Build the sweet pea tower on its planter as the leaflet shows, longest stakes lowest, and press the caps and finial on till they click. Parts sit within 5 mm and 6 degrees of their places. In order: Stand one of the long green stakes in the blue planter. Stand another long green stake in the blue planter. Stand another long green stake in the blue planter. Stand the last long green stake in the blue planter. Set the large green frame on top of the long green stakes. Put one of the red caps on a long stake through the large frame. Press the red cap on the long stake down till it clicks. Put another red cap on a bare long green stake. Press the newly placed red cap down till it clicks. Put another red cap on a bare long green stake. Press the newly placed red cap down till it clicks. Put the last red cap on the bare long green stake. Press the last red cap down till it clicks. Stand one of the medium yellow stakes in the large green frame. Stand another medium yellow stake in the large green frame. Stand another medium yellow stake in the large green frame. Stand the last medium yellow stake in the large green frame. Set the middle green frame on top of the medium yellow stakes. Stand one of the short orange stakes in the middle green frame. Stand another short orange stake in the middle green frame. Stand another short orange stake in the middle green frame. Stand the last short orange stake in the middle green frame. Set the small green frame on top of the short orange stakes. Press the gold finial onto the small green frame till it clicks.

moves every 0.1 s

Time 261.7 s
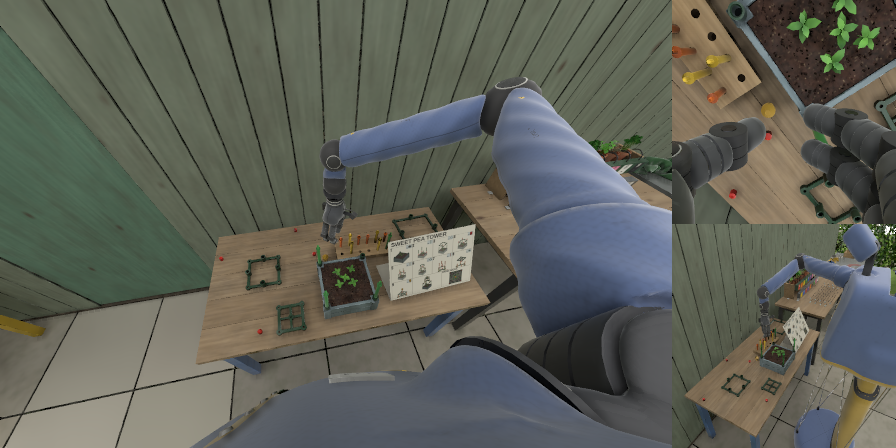C550 R504681393500600499453499412028t500474677i515524678m485525678e602551380

R545513517e535504487
R547515517e535506486
R548513518
R548514517
R548513518
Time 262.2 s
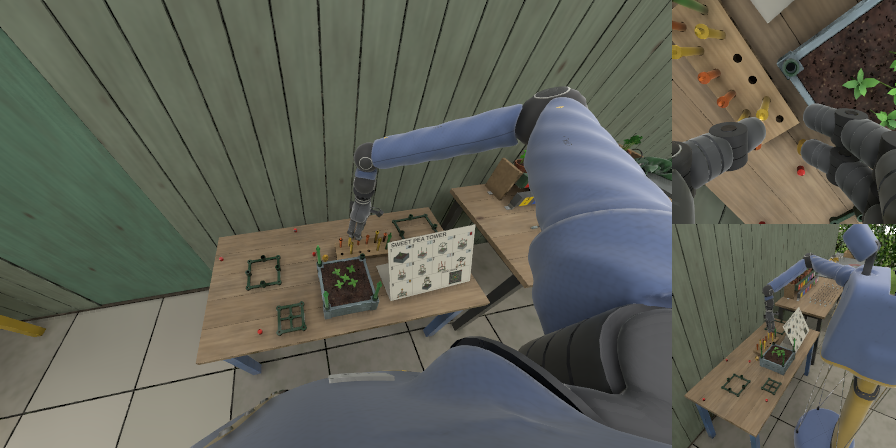C550 R531689403500600499453499412028t500474677i515524678m485525678e621553372

R548514518501500499500e527505485
R548514518e524502486
R547513518e523503486
R547513518e522505486
R545513517
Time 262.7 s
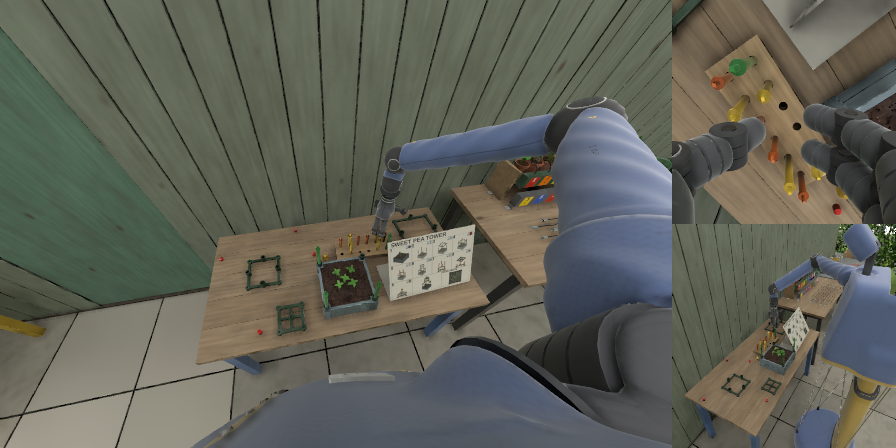C550 R558697414500600499453499412028t500474677i515524678m485525678e635554364

R538512514
R529513510
R516514505
R506513501
R501507500
